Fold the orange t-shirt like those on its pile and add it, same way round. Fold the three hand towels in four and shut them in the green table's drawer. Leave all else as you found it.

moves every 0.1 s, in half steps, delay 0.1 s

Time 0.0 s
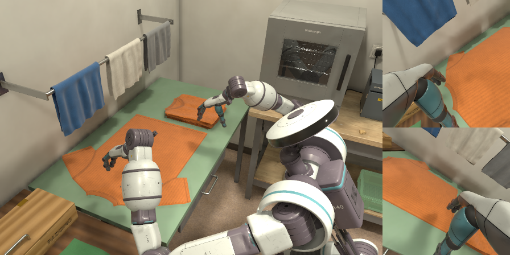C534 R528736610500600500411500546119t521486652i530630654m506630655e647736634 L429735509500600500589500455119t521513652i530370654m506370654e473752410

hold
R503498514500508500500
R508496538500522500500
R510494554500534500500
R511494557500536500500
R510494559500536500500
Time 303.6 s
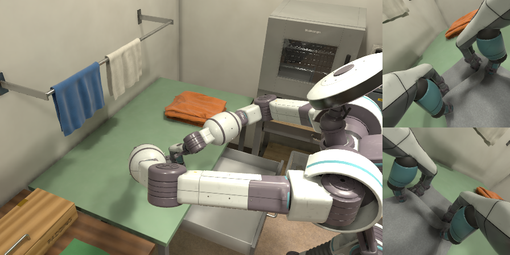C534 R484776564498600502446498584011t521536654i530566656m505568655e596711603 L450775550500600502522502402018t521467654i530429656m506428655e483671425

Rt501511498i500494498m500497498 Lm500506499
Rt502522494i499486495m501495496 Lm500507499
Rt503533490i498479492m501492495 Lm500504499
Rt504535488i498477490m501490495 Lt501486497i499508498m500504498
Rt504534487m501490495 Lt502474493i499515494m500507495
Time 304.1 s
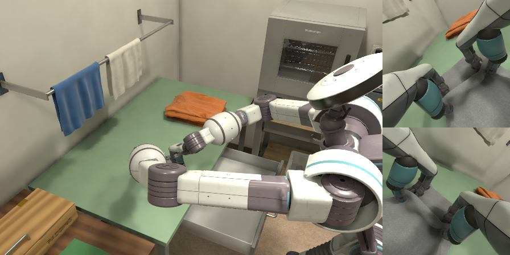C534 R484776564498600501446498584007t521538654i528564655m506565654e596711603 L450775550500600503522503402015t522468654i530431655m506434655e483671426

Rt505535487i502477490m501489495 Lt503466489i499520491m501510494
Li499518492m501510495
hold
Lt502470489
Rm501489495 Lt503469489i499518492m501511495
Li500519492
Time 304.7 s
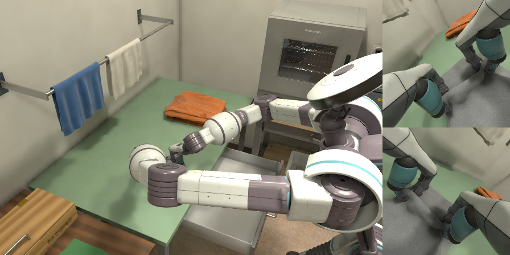C534 R484776564498600502446498584005t521538654i530563655m506565654e596711603 L450775550500600502522502403006t522462653i529436654m506435654e483671426

Rt504536487
Lm500511495
Lt503468489i500519492m500512495
Ri498477489m500488494
Lt502467488
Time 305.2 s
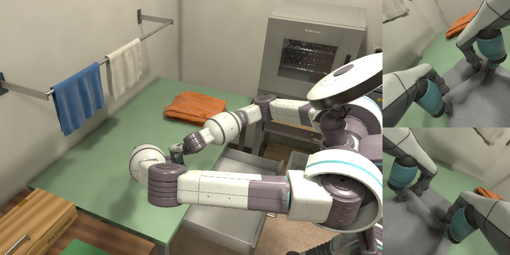C534 R484776564498600502446498584005t521539654i530564655m506565655e596711603 L449775550500600502522502403005t523462653i531437654m506436655e483671426

Lt501466488i495518492m500512494
hold
Li495519492
Lt503465488i499521491
hold
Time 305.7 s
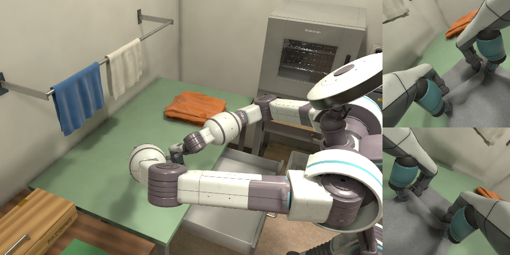C534 R484776564498600501446498584005t521539654i530564655m505564655e596711603 L450775550500600503522503403003t523462654i531438654m504438654e483671425

Lt502464487m503511495
Li498521491
hold
Lt503463486
hold
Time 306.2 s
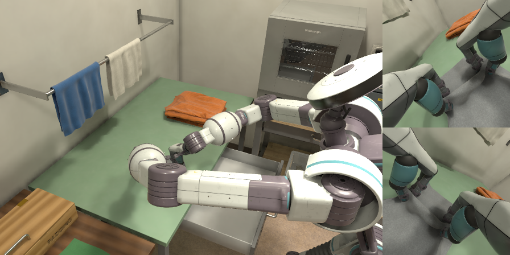C534 R484776564498600502446498584005t521539654i530564655m505564655e596711603 L449775550500600503522503403003t523463654i531440654m506438655e483671425

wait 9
R501498503 L499506497
R501488503 L499498497
R499482502 L497490497
R500476500 L496482498
R502472501 L498472499500500500500
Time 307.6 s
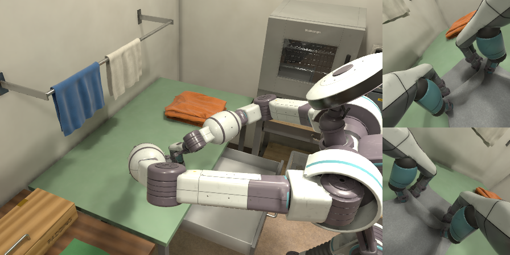C534 R484774564499600501446498584005t521539654i530564655m504564655e596710603 L449774550500600502522502403003t523462654i531440654m506438655e483670425

R504468502e498480506 L499468497
R502464501 L499466497
R501462503 L498464499
R502466501 L498466499e500474496
R502466501 L498468499
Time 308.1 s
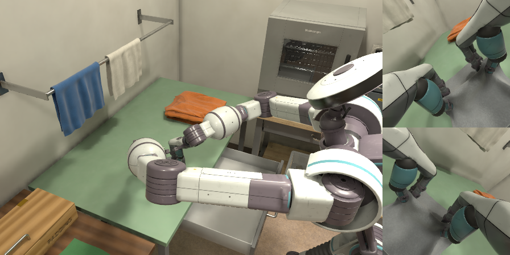C534 R484765564498600502446498584005t521539654i530564655m504564655e596706605 L449765550500600502523502403003t523462654i531440654m506438655e482665423

R502472501 L498472499
R501480503 L499480497
R501490503 L497488497
hold
L498502499
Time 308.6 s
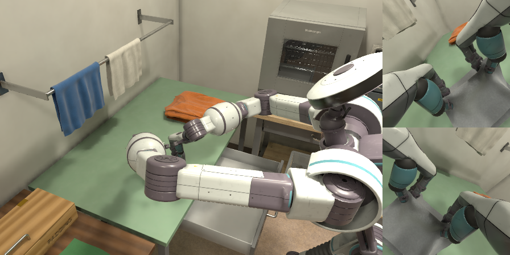C534 R484759564498600501446498584005t521539654i530564655m504564655e595704605 L449759550500600502523502403003t523462654i531440654m506438655e482661422

hold
hold
hold
hold
R501480503 L498480499
R500458504502498501500 L500460500500498500500
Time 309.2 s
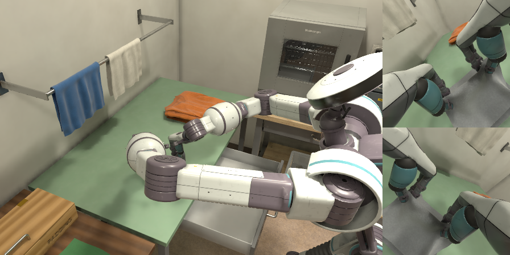C534 R484759564499600501446498584005t521539654i530564655m504564655e595704605 L449759550500600502523502403003t523462654i531440654m506438655e482661422

R501442507502496501500e499468513 L501442503e502458494
R505444509502496501500 L507442505502496501500e502456494
R506450516502494501500 L507448509502494501500e504458502
R505460524502492501500 L510460513502492501500e505460509
R509470541502486501500 L516470524502488501500e508454521
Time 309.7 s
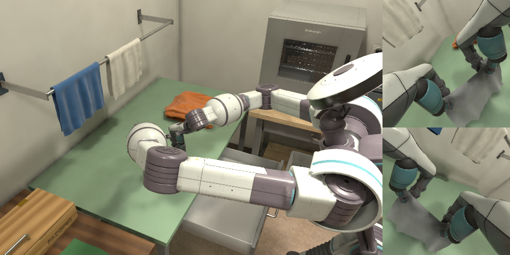C534 R484745567498600503442496582005t522539654i530564655m504564655e596697608 L451745551500600504526504404003t523462654i531440654m506438655e483652421

R513476557502480501500 L523476534501482503500e512448538
R517478577502476501500 L534478547501476503500e519442554
R521478589501472503500 L541478557501470503500e519458558
R524484597501468503500 L546484561502468501500e513490551
R524492597501468503500 L547492563502468501500e511508555
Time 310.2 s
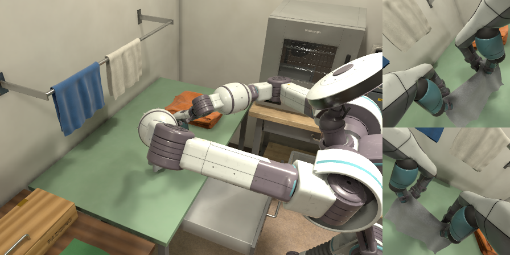C534 R488739585496600505427494568005t522539654i530564655m504564655e611690616 L459739563498600505546506411003t522462654i531440654m506438656e486639431

R523496590501470503500 L547496559501472503500e508526553
R523498584500474504500 L547498557501474503500e509530551
R525502578500476504500 L545502552501476503500e513520556
R526502572500478504500 L546502550503478503500e518510560
R526504567501478503500 L548504546503480503500e521504559
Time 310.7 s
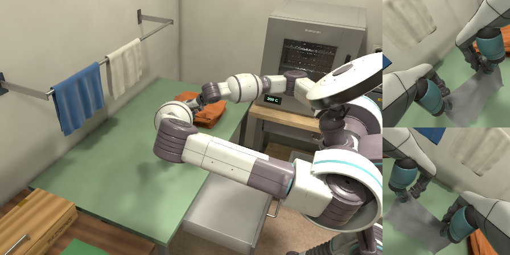C534 R494738607493600505412492548004t523539654i530564655m504564655e632685621 L471738578496600506566508426003t521462654i531440654m506438656e489644445

R525504563501480503500 L546504546501480503500
R523506558499482502500 L541506541499482502500
R520508550499484502500 L536508537501486503500
R519508543501488503500 L531510530501488503500
R516508535501490503500 L527510522499490502500m500513493e519504538
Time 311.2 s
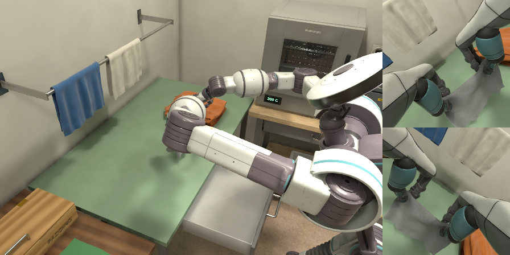C534 R500740621491600503406490532004t523539654i530564655m504563655e643682623 L482740589493600507577510437002t520462654i531440654m506437656e494647459

R510504522499494502500 L516502513499494502500
hold
hold
L497502497m504511494
hold
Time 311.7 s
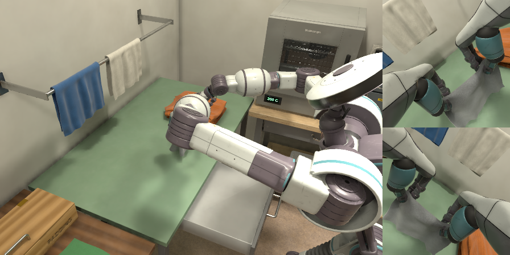C534 R502740625490599503405490529004t524539654i530564655m504563655e647681623 L485740592492599506580511440002t519461654i531440654m503438655e497647465

hold
Lm501512493
hold
hold
hold
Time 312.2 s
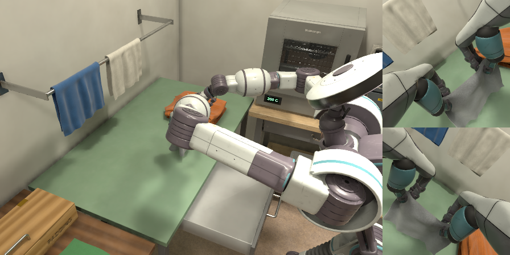C534 R502740625490599503405490529004t524539654i530564655m504563655e647681623 L485740592492599506580511440002t520461654i531440654m506437656e497647465

hold
hold
hold
hold
hold
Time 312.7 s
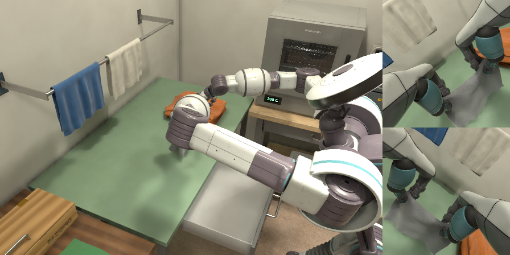C534 R502740625490599503405490529004t524539654i530564655m504563655e647681623 L485740592492599506580511440002t520461654i531440654m506437656e497647465

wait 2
R510508498 L509508495500500500500
R519516495500498500500 L522516490500498500500
R530524491501496503500 L534522486
R536524491501496503500 L539524486501498503500e501506503
R542528488501496503500 L544528484501496503500e504502506
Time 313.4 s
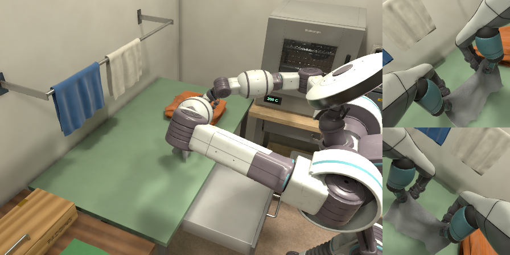C534 R505743624489599503405489528004t524539654i530564655m504563655e650681623 L489743590492599507580511441002t520461654i531440654m506437656e497649465

R546530485501498503500 L547530481501498503500e502506505
R552534481500498504500 L553532477501498503500e500512504
R556532480500498504500 L554530475501498503500e494532498
R560530477502500505500 L558528475502500505500e491548492
R560528476501500507500 L559528473504500506500
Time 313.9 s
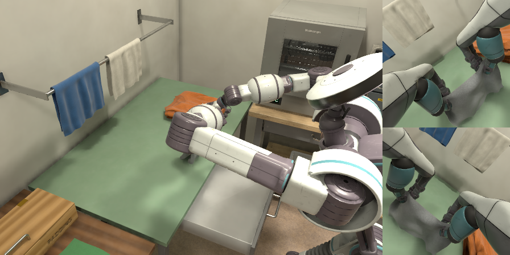C534 R517751619486599504404485526004t524540654i530565655m504563655e663680622 L502751586489599509581514444002t520461654i531440654m506437656e497652466

R561530474501500507500 L558530470504500506500t505464487
R560528476501500507500 L557528474502500505500e506516511
R555530478499500506500 L554530475502500505500e507516514
R552528481500500504500 L551526478502502505500e502536505
R545530480501498503500 L544528478500500504500e496558494
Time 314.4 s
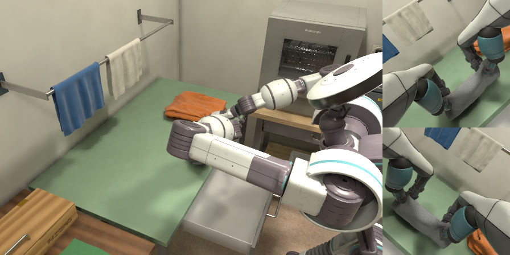C534 R534759612479598506406479526004t524540654i530565656m504564655e677676619 L518759578483598513580522444002t520460654i532440654m506437656e497660466

R540524482501500503500 L536524481501500503500e499550497
R535522484501500503500i498475489 L531520483501500503500e503528503
R529518488 L525518487e506514507
R518512494499500502500 L516510494
hold
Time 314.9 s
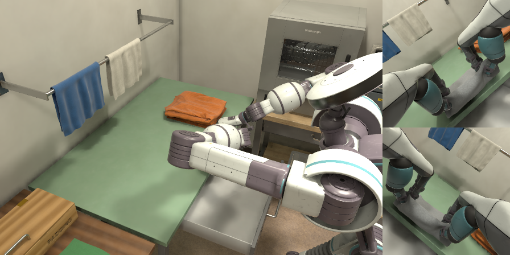C534 R543764608477597507406476525004t523540654i530565656m504564655e684673617 L527764574481597514580524445002t520460654i532440654m506437656e497670466

Rt502535486m502488494
L498500499
hold
R502500501 L501500498
R510506498 L508504492
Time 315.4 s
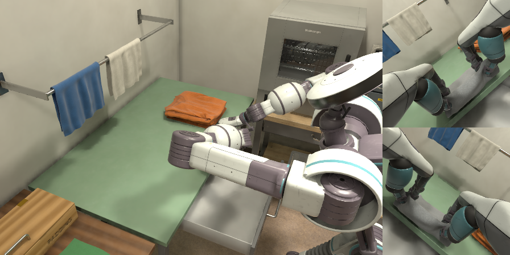C534 R543764608477597506406476525004t523540654i529565656m504563655e684672617 L527765574481597514580524445002t520460654i532440654m506437656e497670467

R517512490 L516510487501500503500
R523518486501500503500 L521516485e500534496
R528520486 L527520483e498554488
R531524483 L530526480502502501500
R534528482 L531528478
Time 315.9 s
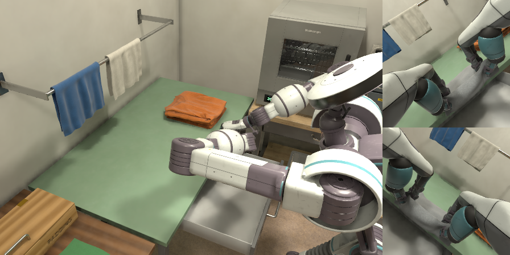C534 R547768605475597507407475525004t523540654i529565656m504563655e686671617 L532768571480597514580525445002t520460654i532440654m506437656e497677466

R536534481 L532532481
R539538484 L538536481e511552500
R539540484 L540540482e511570494
R540544482500500500500 L538544481e514564497
R540546482 L536546481e517546505
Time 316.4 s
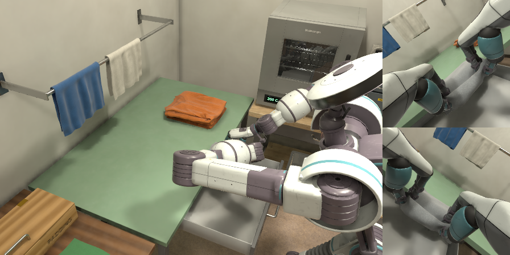C534 R558777599475597507407474525004t523540654i529565656m504563655e689670616 L542778566480597515579525444002t520460654i532440654m506437656e499690465

R542548483 L538544481e520558498
R542552483 L541548480498500499500e521576487
R540552482499500497500 L539552480
R538548483500500496500 L536548481499500497500
R539544484498500495500 L538544483497500497500e521552492
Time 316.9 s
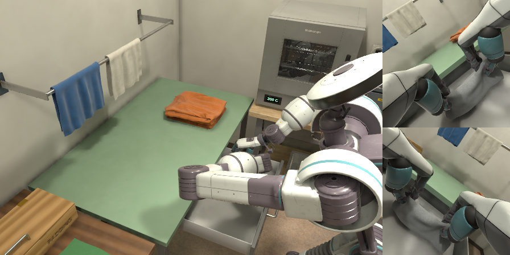C534 R568790595476597506406475525004t523540654i529565656m504563655e690671615 L553790561480597514579525445002t520460654i532440654m506437656e504706464

R542538483498500495500 L540536482495500496500e522564483
R542532483498500495500 L541530480497500497500
R540526482499500493500 L539524480497500497500
R539520484 L538520483498500495500
R537518485500500496500 L536518483496502494500
